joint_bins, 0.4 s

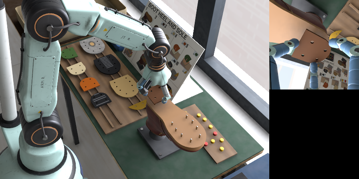R joints 9 -2 119 9 48 -104, 382 -33 1042, 14 8 -99, 0 100 8, 69, tips 0 -43 146, 37 21 146, -36 20 146. Torso joints 249. Base. Camera -129 -738 1947, 35 60 -72, 86 -50 1

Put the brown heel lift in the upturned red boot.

130 130 131 132 123 123 97 128 128 128 128 128 128 128 128 128 128 128 128 128
